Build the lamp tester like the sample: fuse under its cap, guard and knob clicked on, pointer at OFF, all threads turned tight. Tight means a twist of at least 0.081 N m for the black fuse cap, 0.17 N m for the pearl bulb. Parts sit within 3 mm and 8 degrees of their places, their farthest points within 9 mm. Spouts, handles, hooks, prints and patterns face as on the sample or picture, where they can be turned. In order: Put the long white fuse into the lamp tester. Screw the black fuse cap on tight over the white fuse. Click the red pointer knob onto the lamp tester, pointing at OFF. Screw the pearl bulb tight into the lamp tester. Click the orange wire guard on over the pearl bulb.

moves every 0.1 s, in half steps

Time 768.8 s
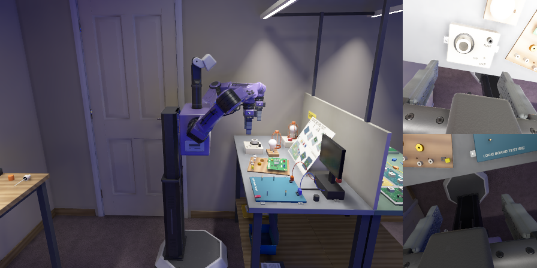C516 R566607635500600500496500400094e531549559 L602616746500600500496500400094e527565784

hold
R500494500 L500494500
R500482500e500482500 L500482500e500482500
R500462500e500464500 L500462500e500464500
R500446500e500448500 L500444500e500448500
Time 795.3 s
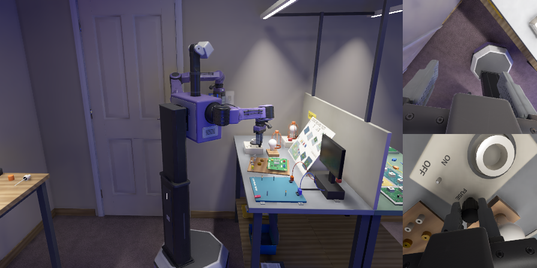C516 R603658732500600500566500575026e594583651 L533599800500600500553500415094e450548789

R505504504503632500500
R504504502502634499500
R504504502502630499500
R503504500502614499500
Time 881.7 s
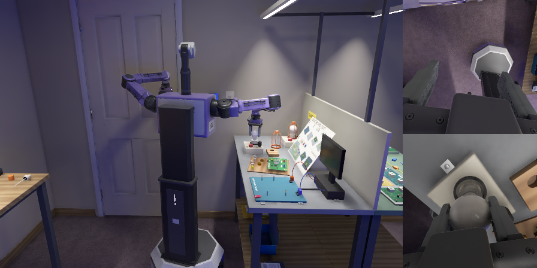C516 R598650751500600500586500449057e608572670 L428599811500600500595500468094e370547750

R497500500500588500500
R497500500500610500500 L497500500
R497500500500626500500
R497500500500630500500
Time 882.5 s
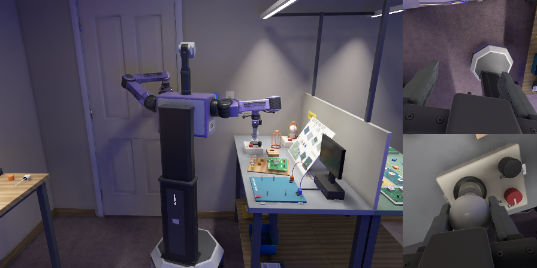C516 R599650750500600500467500406057e609574670 L428599811500600500595500468094e370547750

R497500502500632500500
R497500502501632502500
R497500502501632502500
R497500502501632502500
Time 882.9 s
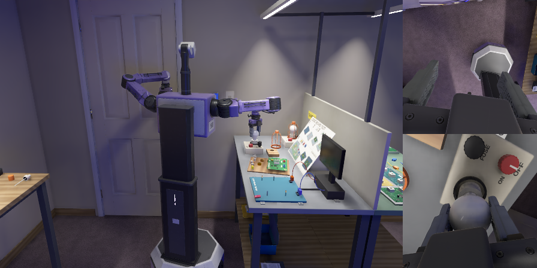C516 R598651750500600500410500455057e609575670 L428599811500600500595500468094e370547750

R497500502500632500500
R497500502500632500500
R497500502500632500500
R498500504501632502500
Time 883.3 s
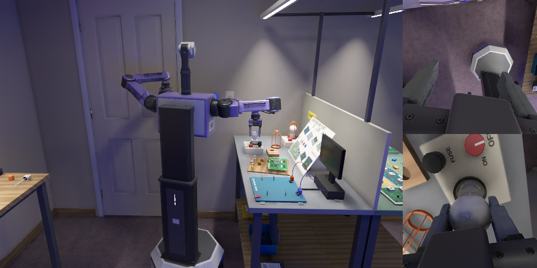C516 R598651750500600500405500531057e609575670 L428599811500600500595500468094e370547750

R498500501501632502500
R498500501500632500500
R500500503500632500500 L501502502
R500500503501632502500
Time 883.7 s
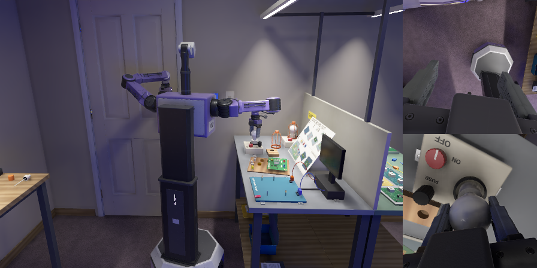C516 R598651750500600500454500589057e609576670 L427599811500600500595500468094e370547750

R500500500501632502500
R500500500500632500500e502512496
R500500500500630500500
R500500500502630499500
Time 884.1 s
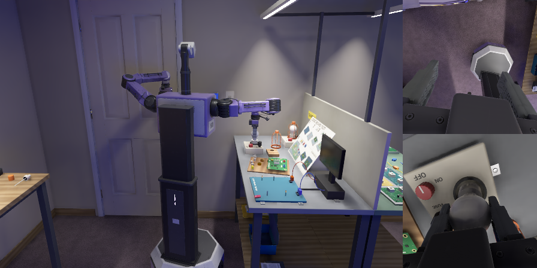C516 R598651750500600500529500596057e609577669 L428599811500600500595500468094e370547750

R500500500502630499500
R500500500500628500500
R500500500500612500500
R500500500500590500500
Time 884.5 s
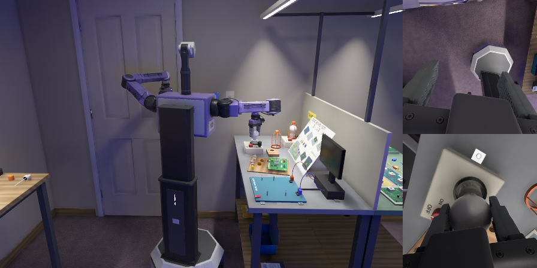C516 R598651751500600500581500558058e609578669 L428599811500600500595500468094e370547750

R499500498502560499500
hold
hold
R500500497
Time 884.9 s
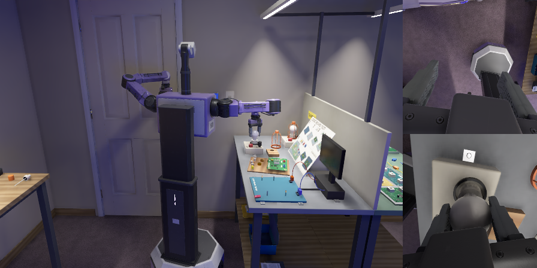C516 R598651751500600500595500531057e609578669 L428599811500600500595500468094e370547750

L499498498
R500500497500506500512
hold
hold
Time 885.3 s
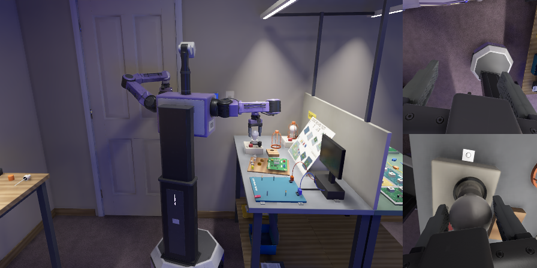C516 R598651750500600500596500529069e609578669 L428599811500600500595500468094e370547750

hold
R498498501 L499500498
R498490501
R498476501
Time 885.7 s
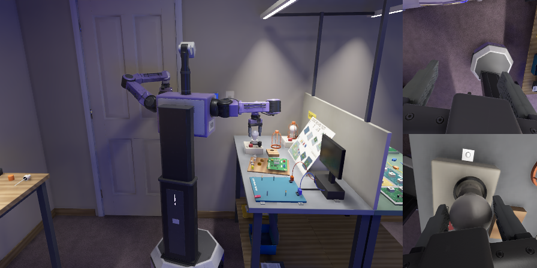C516 R598650750500600500596500528069e609578669 L428599811500600500595500468094e370547750

R500454500
R500436500
R503430500
R512434503498498501500
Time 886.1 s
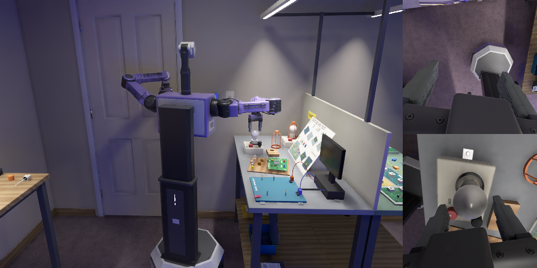C516 R598640751500600501596500528069e609576668 L427599811500600500595500468094e370547750

R537448510498496501500
R565460517498492501500 L501500502
R592472524500490500500
R610480528500488500500
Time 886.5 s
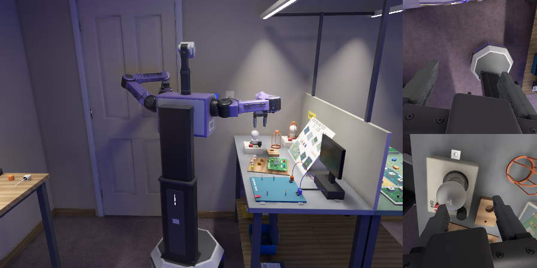C516 R610633754499600500595501532069e609574669 L427599811500600500595500468094e370547750

R620488530499486498500
R621494532500486497500
R618498532500486497500
R613504531502488499500
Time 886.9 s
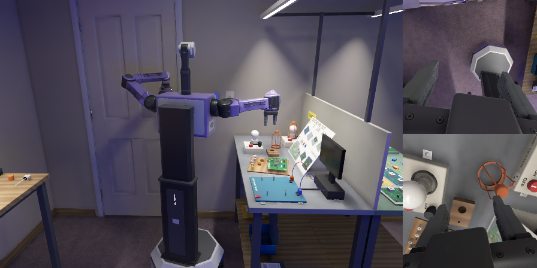C516 R630632759499600500592501540069e608572677 L428599811500600500595500468094e370547750

R596514526502490499500
R576524521500492497500
R547532513500494497500
R522530506
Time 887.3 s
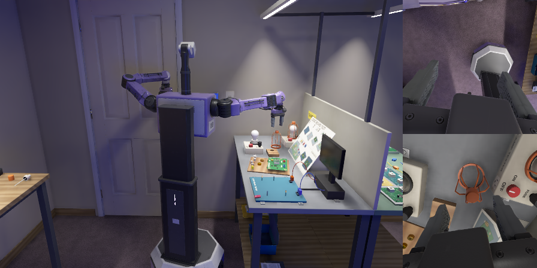C516 R642635762499600500590501544069e606573687 L428599811500600500595500468094e370547750

R507522502
hold
hold
hold
R502510499500500500469
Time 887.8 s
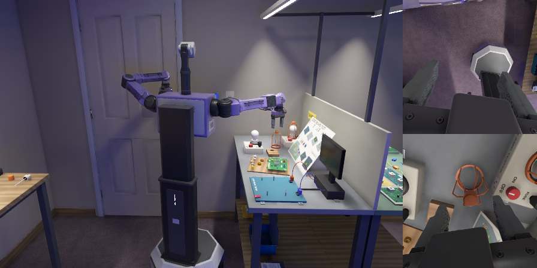C516 R642638762500600500590500544069e606574688 L428599811500600500595500468094e370547750

R500522497
R500534497
R499542498
R500540500
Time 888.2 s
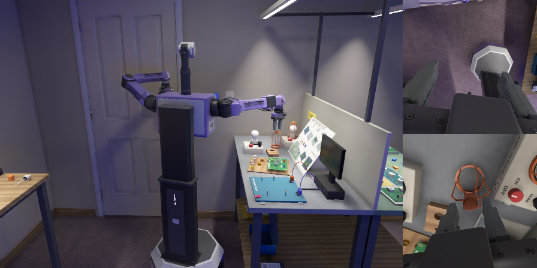C516 R642642762500600500590500544038e606575688 L428599811500600500595500468094e370547750

R500532500
R500520500
R500508500
hold
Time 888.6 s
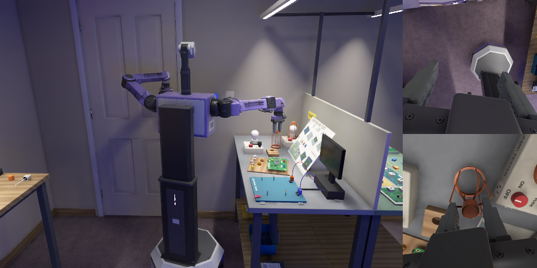C516 R643647762500600500590500544038e606577688 L428599811500600500595500468094e370547750

hold
R500500500500500500462
hold
hold
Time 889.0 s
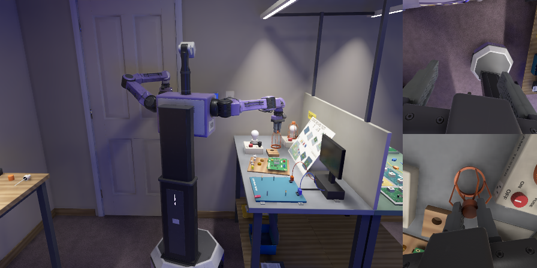C516 R643647762500600500590500544023e606577688 L428599811500600500595500468094e370547750

hold
R500498500
R500488500
R500472500
R497442500
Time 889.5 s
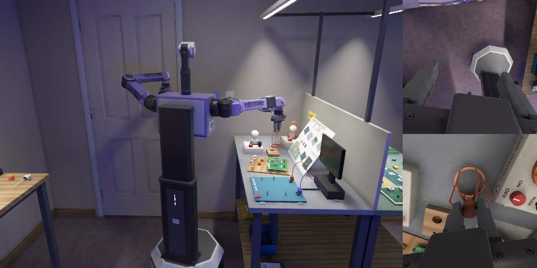C516 R643645762500600500590500544023e606576688 L428599811500600500595500468094e370547750

R493416498
R486392495e502468483
R480380493
R463378490500498500500
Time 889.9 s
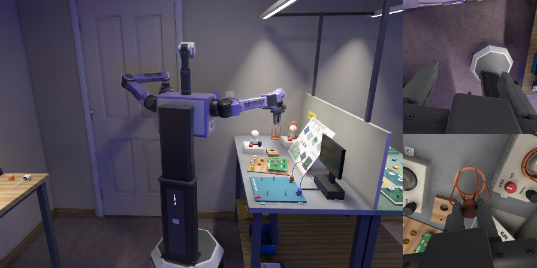C516 R640627762500600500590500544023e606571685 L428599811500600500595500468094e370547750

R448382487
R424398479500496500500
R406418475498496501500
R390444470498494501500
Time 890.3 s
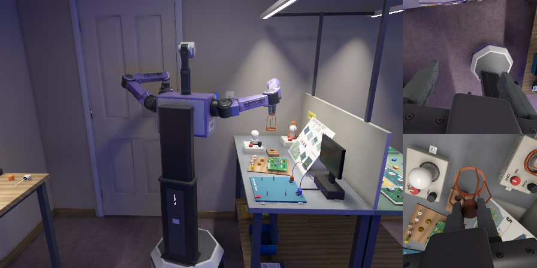C516 R628610758501600501589499546023e607566678 L428599811500600500595500468094e370547750

R381466467
R378484466498494501500
R381496467
R394508472498496501500
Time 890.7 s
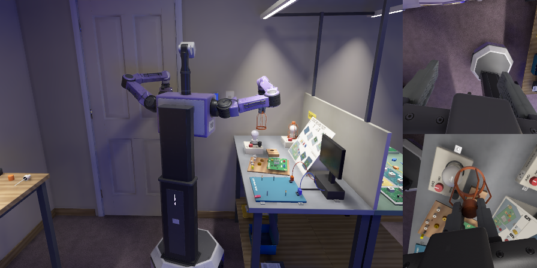C516 R610607753501600500587499549023e607566671 L428599811500600500595500468094e370547750

R413522477500496503500
R445538486
R472554493
R490568497
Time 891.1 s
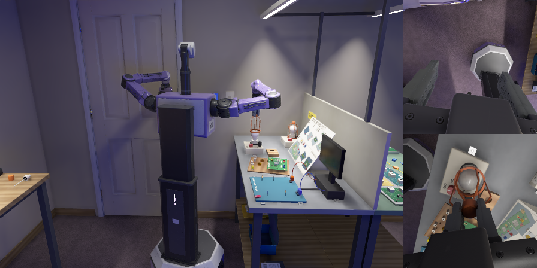C516 R598613750500600500586500550023e608568668 L427599811500600500595500468094e370547750

R499574498
R500576500
R500574500
R500562500
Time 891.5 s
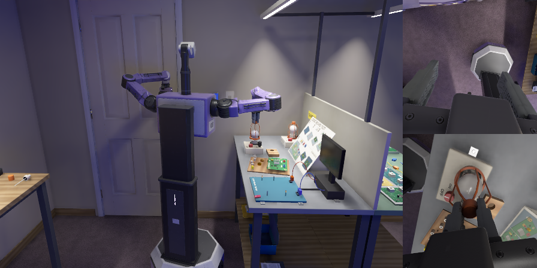C516 R598625750500600500586500550023e608572667 L428599811500600500595500468094e370547750

R499548498
R500526500
R499512498
hold
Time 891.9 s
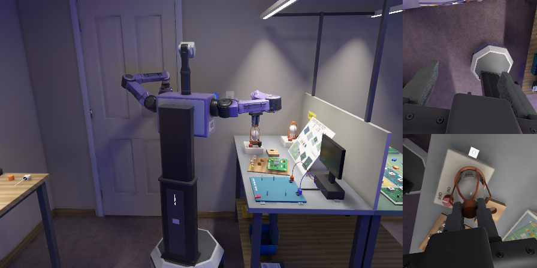C516 R598631750500600500586500550023e608573667 L428599811500600500595500468094e370547750

hold
hold
R500506500
R500510500
R500516500
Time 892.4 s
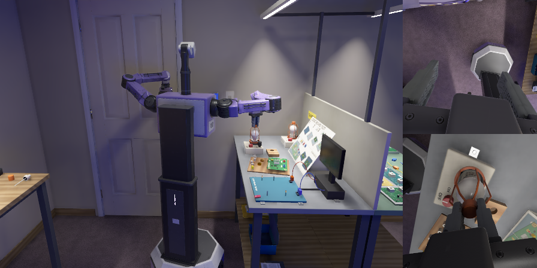C516 R598632750500600500586500550023e608573667 L428599811500600500595500468094e370547750

R500516500
R500520500
R501524502
R501528502
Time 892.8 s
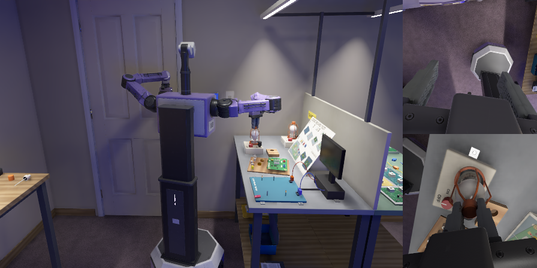C516 R598635750500600500586500550023e609574667 L427599811500600500595500468094e370547750

R501534502
R500542503
R501548502 L504502505
R501548502
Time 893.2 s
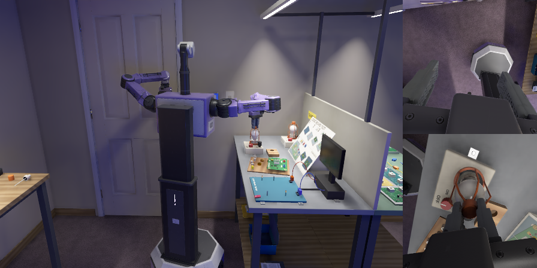C516 R598635750501600502586499550023e609573668 L427599810500600500595500467094e370547750

L506502508
hold
hold
R500536500
R501522502
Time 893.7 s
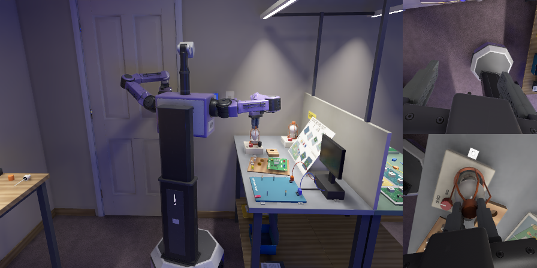C516 R598635750501600502586498550023e609574668 L427599810500600500595500467094e370547750

R500510503
R500500503
R498496501
R498496501
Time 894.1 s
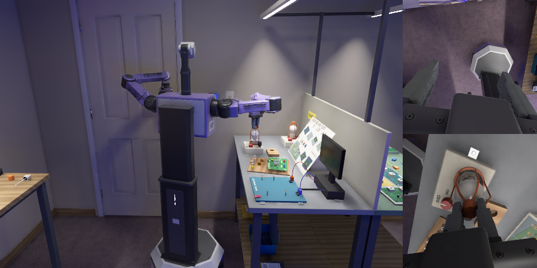C516 R598635750500600501586499550023e609574667 L427599811500600500595500468094e370547750

hold
hold
R498496501 L500502500
R498496501498500501527
hold
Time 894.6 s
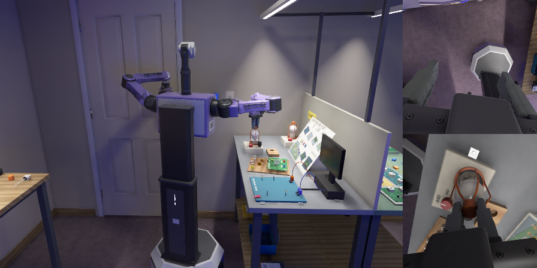C516 R598635750500600501586499550023e609574667 L428599811500600500595500468094e370547750

hold
hold
L500500500
R502492499
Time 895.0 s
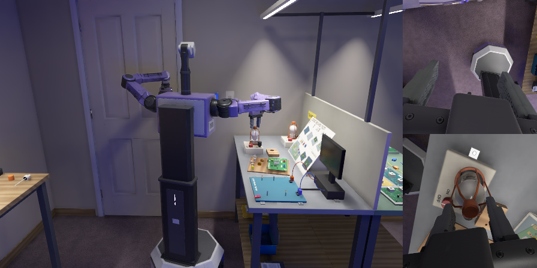C516 R598634751500600500586500550050e609573667 L427599811500600500595500468094e370547750

R502480499
R502460496
R503444488
R512434466
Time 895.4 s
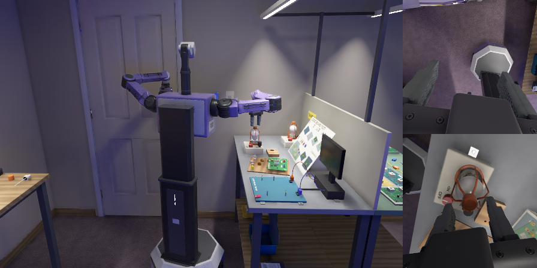C516 R599629750500600500586500550050e608573666 L428599811500600500595500468094e370547750

R523434443
R529442429
R531454427
R523468443 L499500498
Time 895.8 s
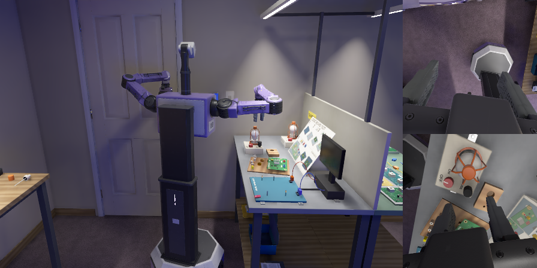C516 R603618739500600501586500550050e608575656 L428599811500600500595500468094e370547750

R516480461
hold
hold
R502500499
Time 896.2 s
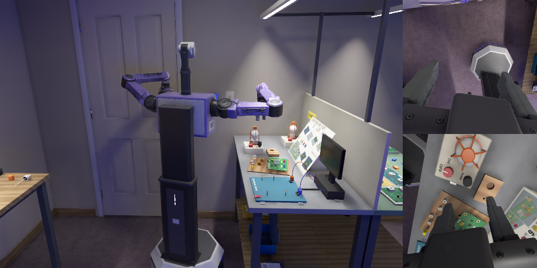C516 R605616735500600501586500550050e607577652 L427599811500600500595500468094e370547750

R500500497
L502498499
R500500497
hold
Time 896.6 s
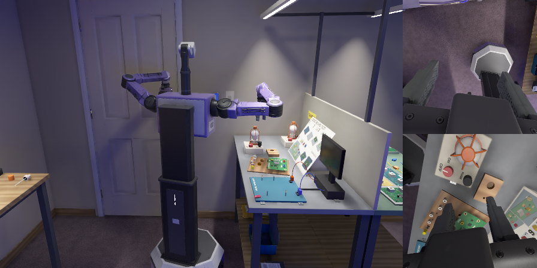C516 R605616734500600500586500550050e607577652 L428599811500600500595500468094e370547750

hold
hold
hold
hold
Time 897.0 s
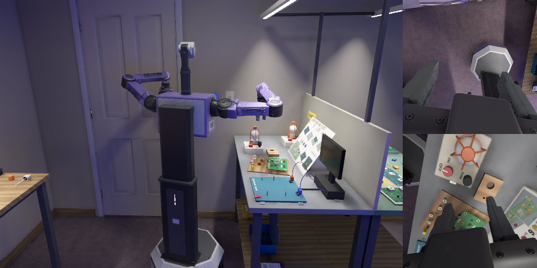C516 R605616734500600500586500550050e607577652 L428599811500600500595500468094e370547750

hold
hold
hold
hold
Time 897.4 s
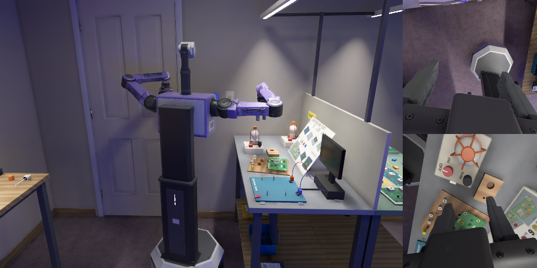C516 R605616734500600500586500550050e607577652 L428599811500600500595500468094e370547750

done
